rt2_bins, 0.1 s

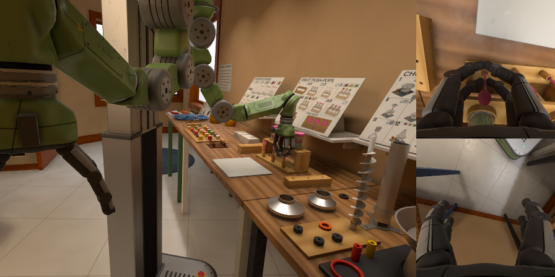R 67 -602 238, 0 0 -100, 71 70 0, 126, tips 18 -74 147, 18 74 147, -18 74 147, -18 -74 147. L 476 297 88, 0 0 -100, -59 81 0, 0, tips 18 4 146, 18 -9 146, -18 -10 146, -18 8 146. Base. Camera 317 -829 415, -17 95 -24, 98 19 5

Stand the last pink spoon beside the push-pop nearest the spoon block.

0 128 128 128 128 128 128 0 128 128 128 128 128 128 128 128 128 128 128 128 128 128 124 128 128 128 255 128 128 128 128 128 128 128 128 128 128 128 128 128 128 128
